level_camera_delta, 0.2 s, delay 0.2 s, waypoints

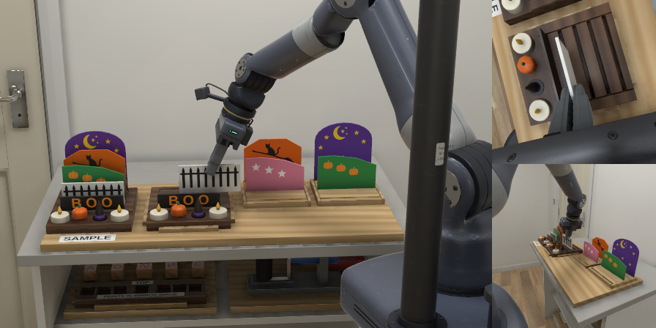R -77 595 1617, -42 91 -2, -5 0 100, 3. Camera 708, 0 34 94, 100 1 0

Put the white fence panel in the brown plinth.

R456512494500500500497
